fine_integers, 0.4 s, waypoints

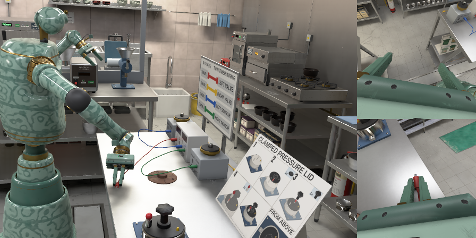R 349 -584 15, -20 -80 -56, -97 25 -1, 13. L 343 478 319, 69 -26 -68, -46 -88 -14, 110. Base. Camera 171 -1940 708, 28 91 -29, 96 -27 7
34931,-58444,1513,13832,-17981,7460,1280,34339,47824,31856,27109,-7571,12321,11000,0,0,0

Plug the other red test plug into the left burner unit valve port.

35469,-56518,4513,14468,-17256,8167,0,34397,47831,31929,27099,-7586,12360,11000,-3,29,1
